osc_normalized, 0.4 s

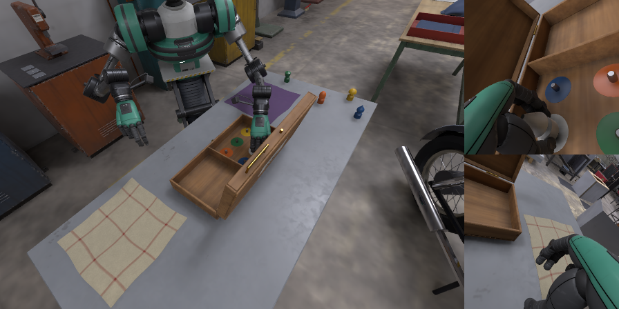R 503 -265 148, 9 1 -100, 100 0 9, 50, tips 15 14 124, 24 80 125, 6 80 125, -10 40 66, -22 39 60. L 610 141 32, 8 -3 -100, -89 44 -9, 24, tips 15 -24 124, 23 -63 125, 6 -63 125, -10 -43 56, -22 -42 51. Base. Camera 1156 -122 681, -63 19 -75, 34 94 -5

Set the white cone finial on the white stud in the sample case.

[0.000, 0.000, 0.000, 0.000, 0.000, 0.000, -0.06, 0.000, 0.000, 0.000, 0.000, 0.000, 0.000, 0.000, 0.000, 0.000, 0.000, 0.000, 0.000, 0.000, 0.000, 0.000, 0.004, 0.002, -0.042, 0.000, 0.000, 0.000, 0.80, 0.000, 0.000, 0.000, 0.000, 0.000, 0.000, 0.000, 0.000, 0.000, 0.000, 0.000, 0.000, 0.000, 0.000, 0.000, 0.000, 0.000, 0.000]
